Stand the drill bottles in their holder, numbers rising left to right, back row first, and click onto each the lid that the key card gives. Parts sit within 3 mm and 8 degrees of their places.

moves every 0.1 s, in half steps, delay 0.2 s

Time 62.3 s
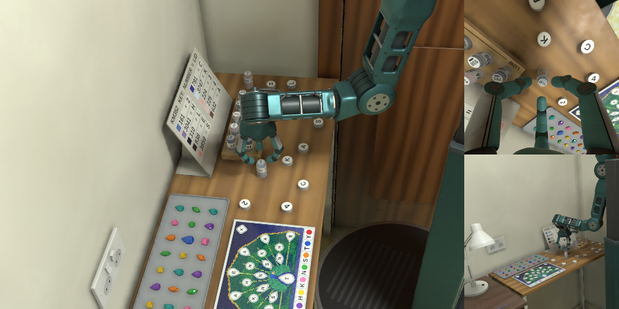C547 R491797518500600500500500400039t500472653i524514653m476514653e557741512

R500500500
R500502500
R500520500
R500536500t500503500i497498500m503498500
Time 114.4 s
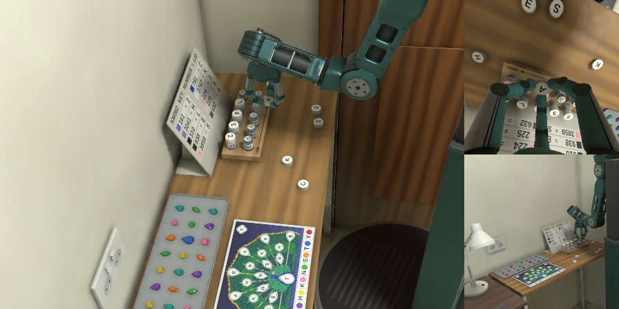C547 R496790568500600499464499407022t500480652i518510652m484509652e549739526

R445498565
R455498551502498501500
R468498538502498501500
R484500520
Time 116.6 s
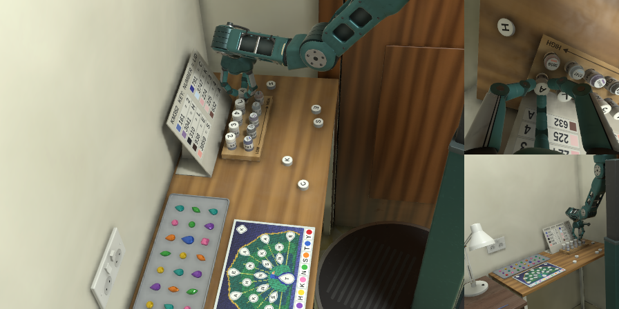C547 R481799585500600500466500406022t500481651i517510652m485509652e532729537

R502532499i465479472m534481473
R502530499t500527484i465479473m533482475
Rm533481473
R502512501
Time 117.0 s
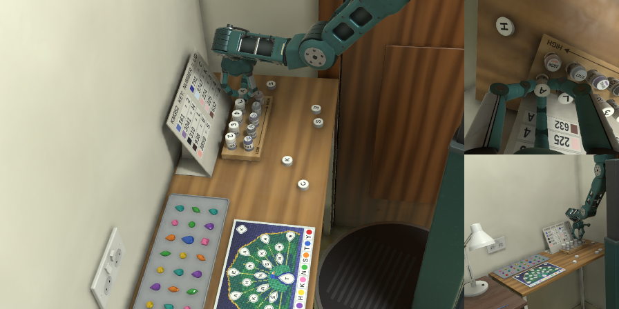C547 R481801585499600501466501406020t500482650i517510651m486508650e531728538

R502496501
R500488500
R501484498
R501486498
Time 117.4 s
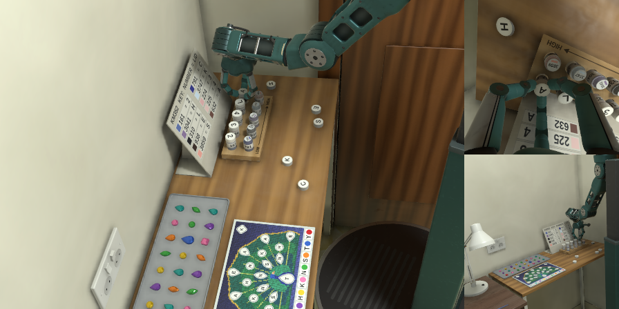C547 R481800585500600500466500406020t500481650i517510651m486508650e532729537

hold
hold
hold
hold
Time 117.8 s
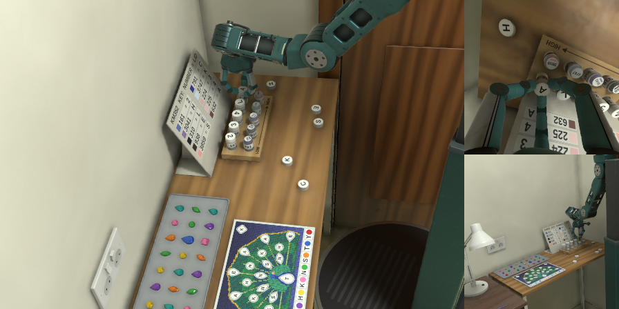C547 R481798584500600500466500406020t500481650i517510651m486508650e533729537

hold
hold
R502508499t500515493i480488489m519489489
R500516500t500501500i499500500m501500500
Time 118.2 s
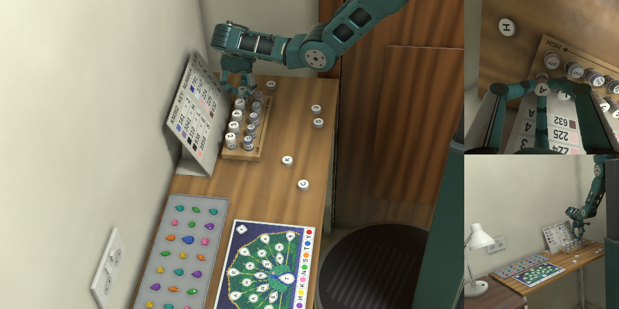C547 R481798585500600500466500406020t500481650i517510651m486508650e533729537

R500514500t500499500i501500500m499500500
Rt500499499i501500499m499500499
Rt500498499i501500499m499500499
Rt500498500i502501500m499501500
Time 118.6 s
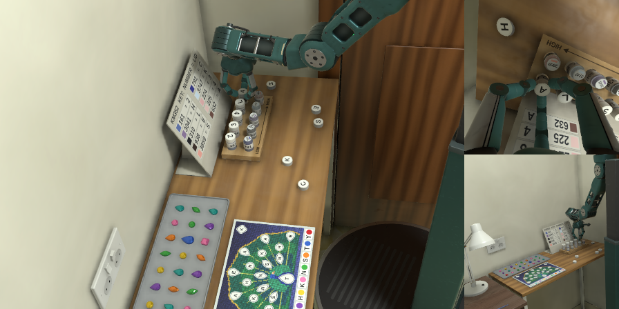C547 R481800585500600500466500406025t500480651i519511652m484509651e532729537

R500498500t500496500i503502500m498501500
R500492500t500497500m498501500
R501472498t500498500m496502500
R506458487500498500500t500498501m495503501
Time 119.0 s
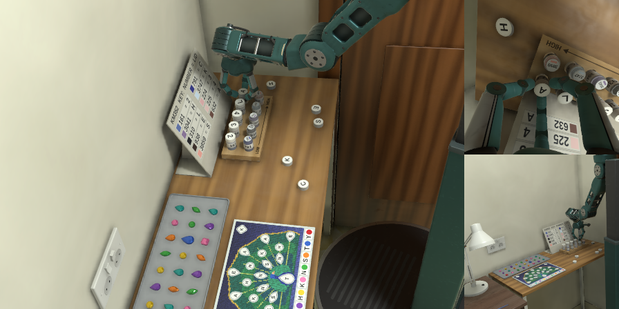C547 R481800584500600500466500406030t500476651i521512652m482510651e532729537

R519468458500492500500t500498502i501501501
R535488425498488499500t500498502
R545498407498484499500m498501501
R546500403500482500500t500499500
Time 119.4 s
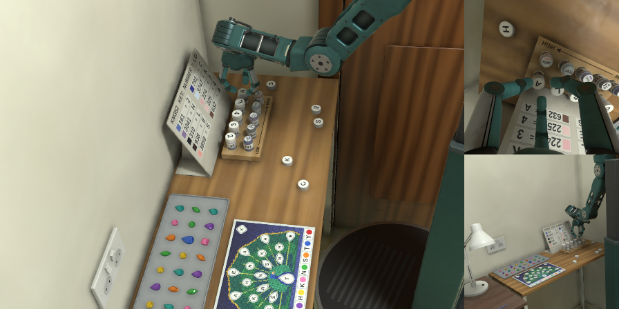C547 R484793578500600500470500405036t500474652i523513652m478513652e540734531

R546500403500480500500
R546502403498478499500
R543502404498476499500
R544502402498474499500
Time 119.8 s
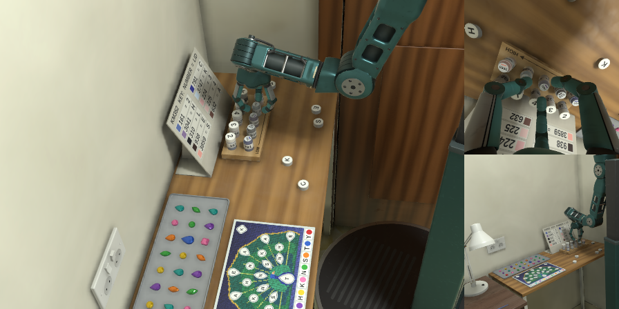C547 R494793557500600501484500401038t500472652i524514653m476514652e556741520

R544500402500472500500
R546500403500470500500
R543500406498466499500
R541502412498464499500
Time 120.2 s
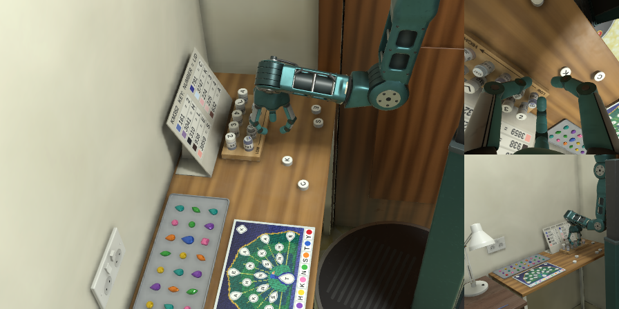C547 R504793536499600501504501400039t500472652i524514653m476514652e572743515

R537506417498464499500
R534514422498466499500
R529530429498468499500
R527544439498470499500
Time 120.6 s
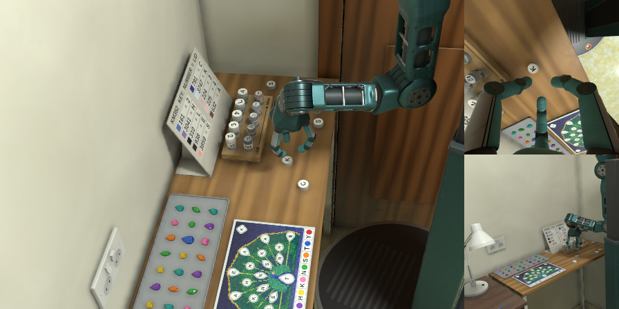C547 R513794517499600501530501405039t500472652i524514653m476514652e582743517

R518550461498478499500
R508548481498490499500
R502530494
R499510498498500499500
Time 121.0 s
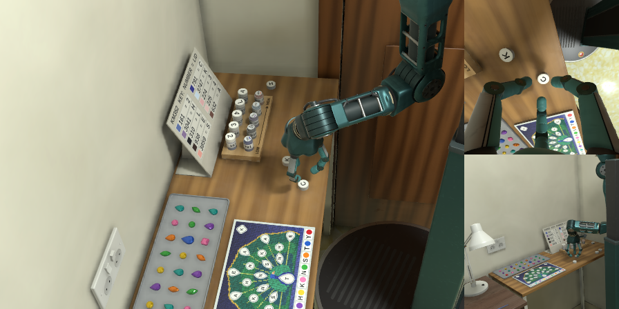C547 R518803507500600501547501412039t500472652i524514653m476514652e585743520

hold
hold
R499514502
R498530501t500502500i497499500m502499500
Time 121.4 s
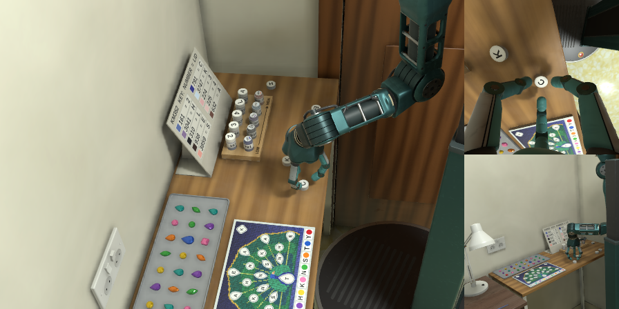C547 R518805506500600500548500412039t500472652i524514653m476514652e585743520

R498534499t500505500i496497500m504498500
R500530500i495497500
Rt500505500i495497500m504498500
Rt500505500i496497500m504498500
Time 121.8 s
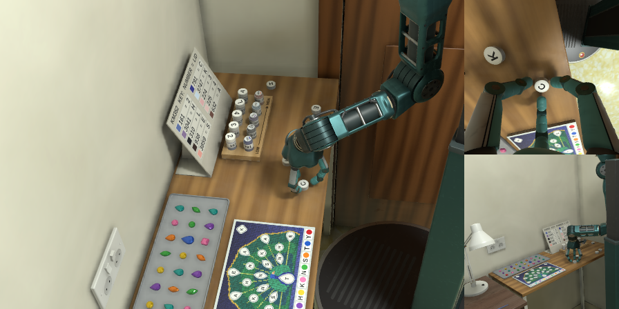C547 R517811506500600500548500412033t500476652i521512653m478512652e584743520

Ri496497500m504498500
Ri495497500m504498500
Rt500502499i497498499m503498499
Rt500506497i491495496m508495496
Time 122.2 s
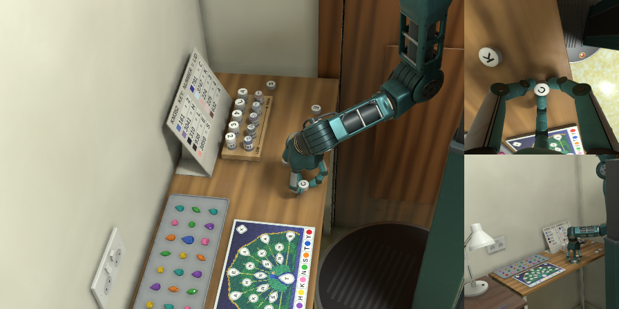C547 R518812506500600500548500412025t500480653i518510653m482511653e584743520

R498502499t500511495i487492493m513493493
R500496500t500511495i486492492m513492493
R499478502
R497458503i487492493
R490440512500502500500
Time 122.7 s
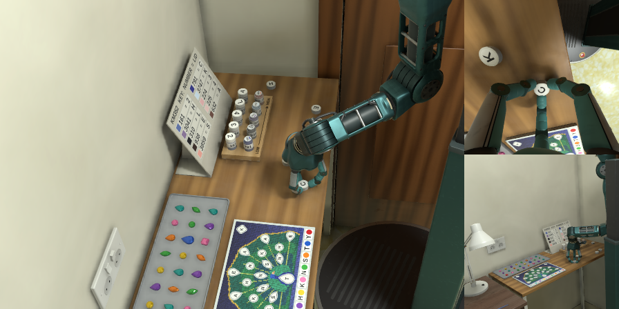C547 R518811506500600500548500412022t500481652i517510652m483510652e584743520

R479430521500504500500
R462436535500504500500
R448446549500506500500
R437462558
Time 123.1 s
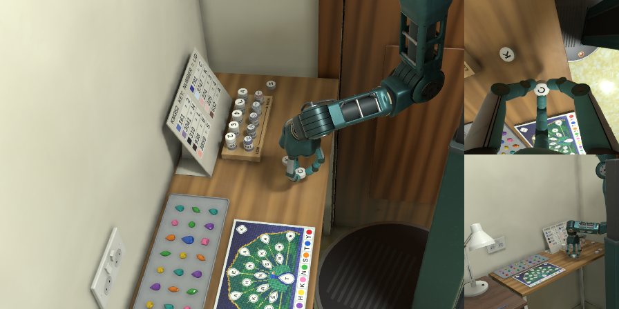C547 R514798509500600500546500411022t500481652i517510652m483510652e583743518

R433476563
R432488565
R432494565502498501500
R435498562502496501500
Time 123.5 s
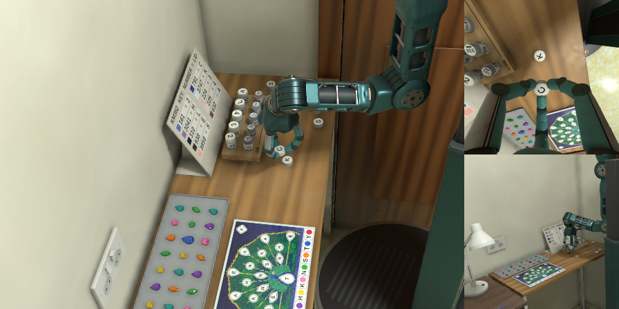C547 R500791522500600499544499410022t500481652i517510652m483510652e571743515

R442500554502496501500
R453500544502496501500
R465500533501496502500
R482500518
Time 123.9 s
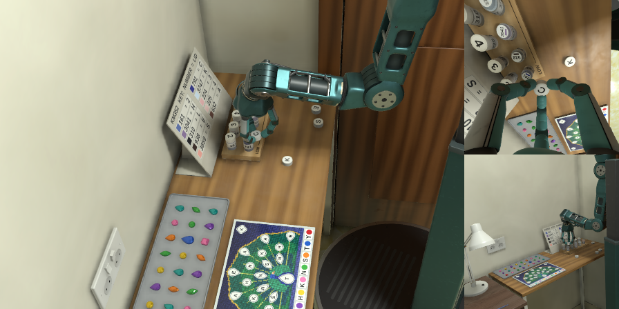C547 R487790535500600500546499411022t500481652i517510652m483510652e559742516

hold
R500498500500500500500
hold
R500500500
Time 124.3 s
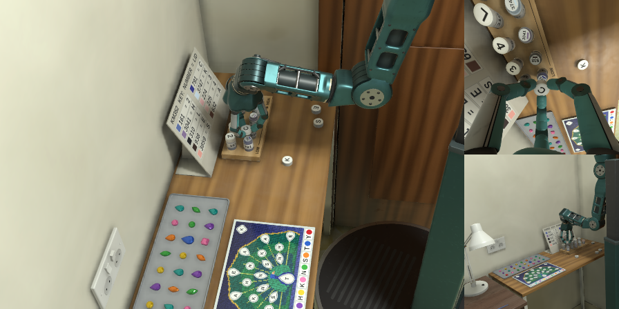C547 R484790538500600500548500412022t500481652i517510652m483510652e557742517

hold
hold
R502518499
R502534499
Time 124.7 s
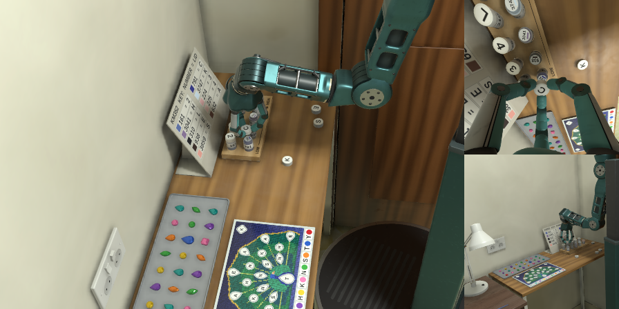C547 R483790538500600500548500412022t500481652i517510652m483510652e557742517

R502536501
R500528500
R500520500
R500516500
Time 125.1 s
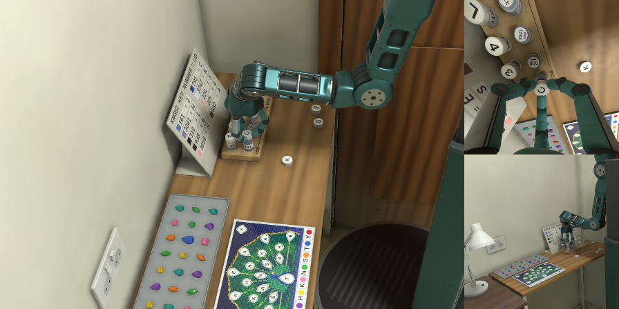C547 R484796538500600500548500412022t500481652i517510652m483510652e558742516

R500510500
Ri488492494m512492493
Ri488492494m512492494
Ri488492494m512492494
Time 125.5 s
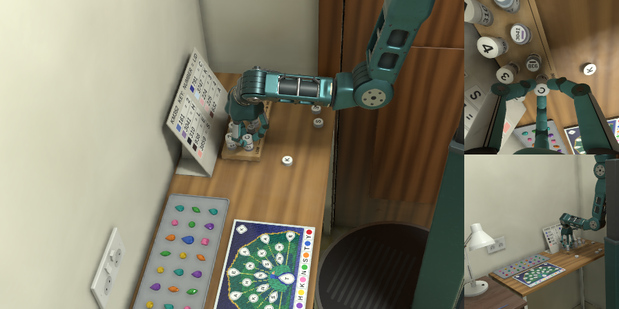C547 R484799538500600500548500412022t500481652i517510652m483510652e558742516

Rt500513494i484490491m516489491
R502510501t500522488i473483481m527483481
R502518501t500529482i466479472m534479472
R502526501i465479472m534479472
R502532501i466479473m534479473
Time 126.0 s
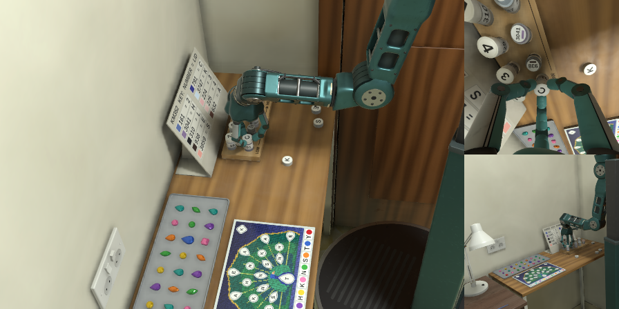C547 R484800538499600500548500412021t500482651i516509651m483510651e558742516

R502532499i465480472
R500526500
R500512500
R502496501
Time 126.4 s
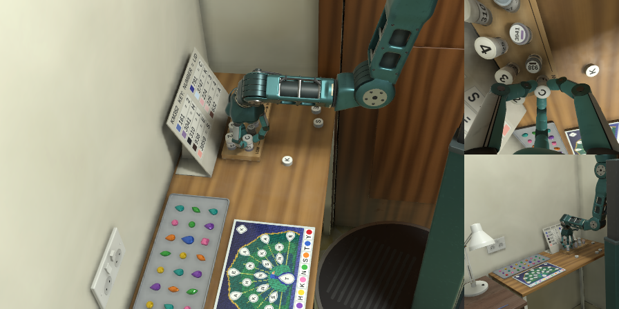C547 R484801538498600500548501412020t500483650i516509651m484509651e558742517

R500488500
R500484500
R502486499
hold
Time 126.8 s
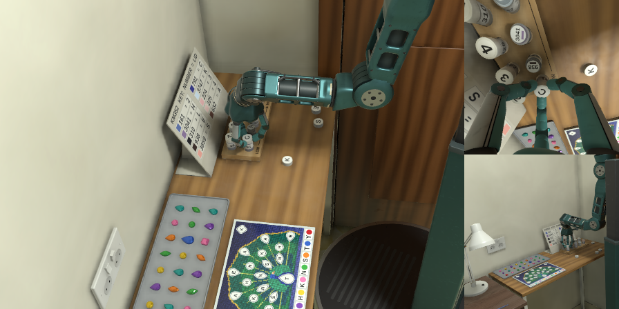C547 R483799538500600500548500412020t500483650i516509651m483510651e558742516

hold
hold
hold
hold
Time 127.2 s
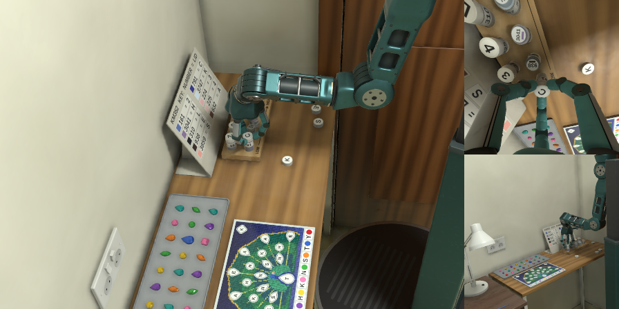C547 R484798538500600500548500412020t500483650i516509651m483510651e558742516

R500508500t500515493i481489489m520488489
R500514500t500501500i499500500m501500500
R500510500t500499500i501500500m499500500
Rt500499499
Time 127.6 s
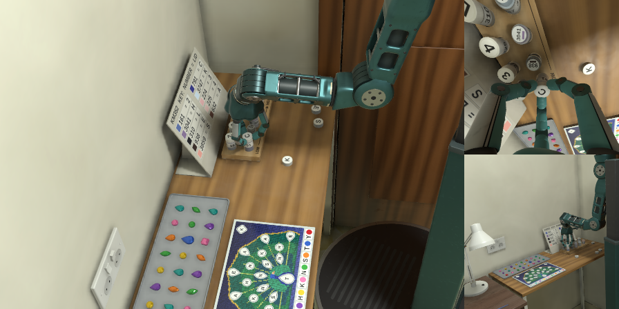C547 R484799538500600500548500412021t500482651i516509651m483510652e558742516

Rt500499499i501500499m499501499
Rt500498499i502501499m498501499
R500498500t500494500i505503500m495503500
R500492500t500493501i506503501
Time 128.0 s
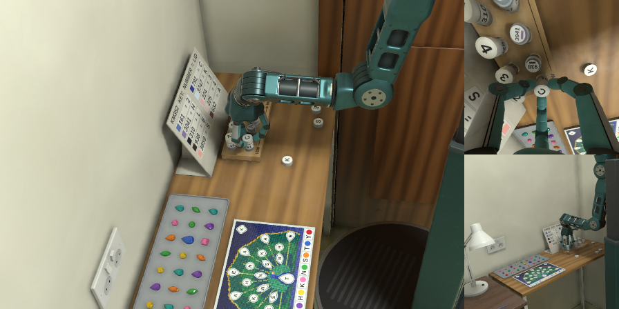C547 R484800538500600500548500412027t500479651i519511651m480511651e558742516

R502474501t500495502m497502501
R508462507i502501501
R532470524500502500500
R558486542500504500500
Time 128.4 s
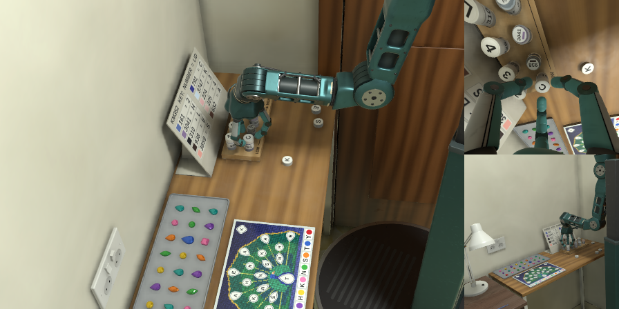C547 R484795539500600500548500412039t500473652i524514652m476514652e559742517

R573496555500506500500
R578498559500508500500
R580500560501510498500
R580500560501512498500
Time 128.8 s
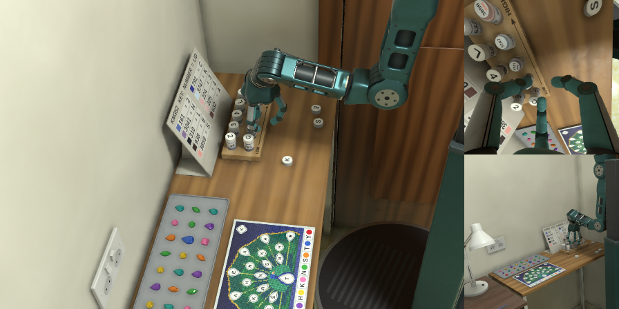C547 R499793550499600499544500410039t500473652i524514652m476514652e570743516

R578502559500514500500
R580502560502516501500
R580506560502518499500
R577514556501518498500
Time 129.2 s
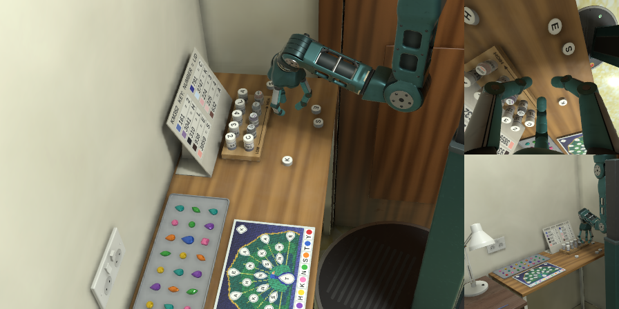C547 R516793563499600499534500406039t500473652i524514652m476514652e579743512

R567532549501514498500
R553546539501512498500
R531550522
R512544510502504501500
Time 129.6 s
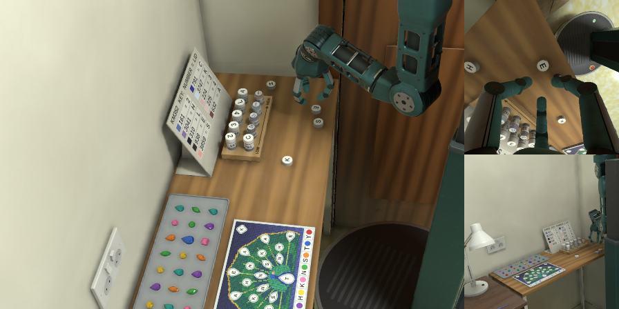C547 R531799574500600499523499403039t500473652i524514652m476514652e580743509

R503528503
hold
hold
hold
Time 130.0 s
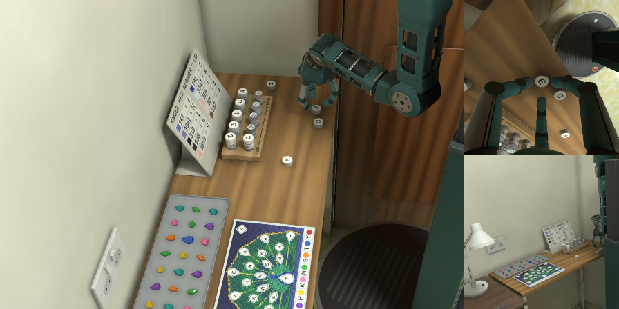C547 R533806575499600500521500402039t500473652i524514652m476514652e580743508

R500514500
R502528501501498498500t500503500i498499500m502499500
R502532501t500505500i496498500m504498500
R500530500t500505500
